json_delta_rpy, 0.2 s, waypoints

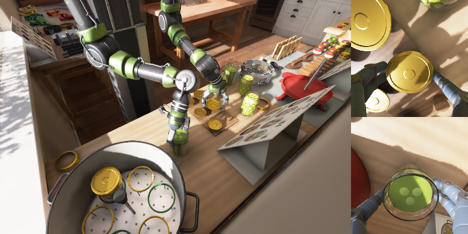R 479 -89 102, 0 0 -100, -38 93 0, 76, tips 0 -46 145, 12 47 146, -12 47 147. L 392 232 37, -1 0 -100, 75 67 -1, 81, tips 0 50 146, 12 -48 147, -12 -48 147. Base. Camera 787 -332 641, -54 41 -73, 62 79 -2

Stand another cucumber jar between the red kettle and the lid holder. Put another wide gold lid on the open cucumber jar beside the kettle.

{"right": {"position": {"x": -0.1, "y": 0.3, "z": -0.6}, "grip": 0.49, "thumb": {"thumb_x": 0.0, "thumb_y": 25.0, "thumb_z": -3.0}, "index": {"index_x": 0.0, "index_y": -21.0, "index_z": -2.0}, "middle": {"middle_x": 0.0, "middle_y": -21.0, "middle_z": -2.0}}, "left": {"position": {"x": 0.2, "y": 0.0, "z": -0.1}, "grip": 0.62, "thumb": {"thumb_x": 0.0, "thumb_y": -2.0, "thumb_z": 0.1}, "index": {"index_x": 0.0, "index_y": 1.0, "index_z": 0.1}, "middle": {"middle_x": 0.0, "middle_y": 1.9, "middle_z": 0.1}}, "base": {"forward": 0.1, "left": 0.0, "turn_left": 0.0}}
